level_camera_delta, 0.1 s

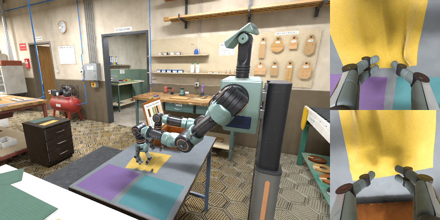R -63 604 1250, -6 100 -7, -90 -2 43, 43, tips 0 -31 145, 12 29 147, -12 30 147. L -140 612 1065, 7 99 9, 90 -2 -43, 26, tips 0 22 146, 12 -21 147, -12 -21 147. Base. Camera 1458, 0 24 97, 100 0 0

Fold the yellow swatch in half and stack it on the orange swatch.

R496503502500500499501t500500500i500501500m500500500 L496503501500500500500t500500500i500500500m500499500 B501500500
